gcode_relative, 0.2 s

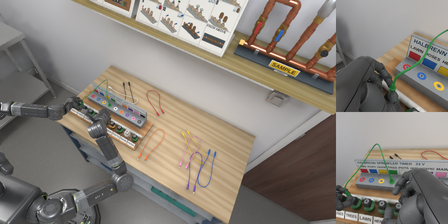R 581 -135 1046, 17 68 -72, 97 -26 -1, 14, tips 18 26 107, 17 67 108, 6 43 74, -10 40 66, -22 39 60. L 661 29 948, 47 -46 -75, -71 -71 -2, 2, tips 18 -33 107, 19 -55 108, 7 -45 62, -10 -43 56, -22 -42 51. Base. Camera 100 -637 2035, 55 10 -83, 33 -94 10

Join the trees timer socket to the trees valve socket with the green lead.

T1 G91 G1 X0.0 Y0.0 Z0.0 A0.0 B0.0 C0.0 S14.2
T2 G91 G1 X0.0 Y0.1 Z-0.5 A0.0 B0.0 C0.0 S0.3
